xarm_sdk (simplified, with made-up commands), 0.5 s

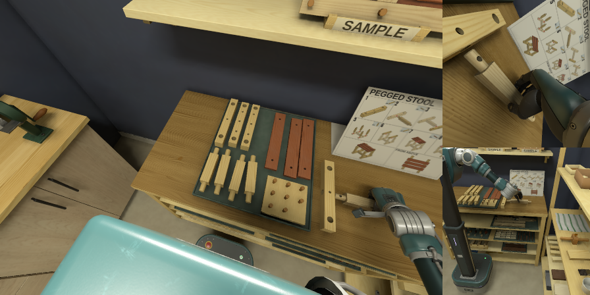R 435 -483 892, 4 -37 -93, 100 6 2, 32, tips 15 24 124, 21 71 126, 4 71 125, -13 67 122, -28 68 110. Base. Head 18 60. Camera 115 14 1583, 48 16 -86, 31 -95 0
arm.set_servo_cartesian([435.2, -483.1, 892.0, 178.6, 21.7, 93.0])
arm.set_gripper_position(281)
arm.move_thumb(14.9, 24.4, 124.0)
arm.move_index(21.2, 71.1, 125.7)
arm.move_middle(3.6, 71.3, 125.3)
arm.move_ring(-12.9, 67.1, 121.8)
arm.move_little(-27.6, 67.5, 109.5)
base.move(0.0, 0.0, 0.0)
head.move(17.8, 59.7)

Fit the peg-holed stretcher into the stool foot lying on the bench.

arm.set_servo_cartesian([435.5, -467.9, 890.2, 178.8, 21.5, 93.2])
arm.set_gripper_position(150)
arm.move_thumb(15.5, 60.6, 109.1)
arm.move_index(20.5, 48.6, 118.8)
arm.move_middle(4.6, 59.3, 121.3)
arm.move_ring(-11.7, 61.1, 120.5)
arm.move_little(-27.5, 67.4, 109.5)
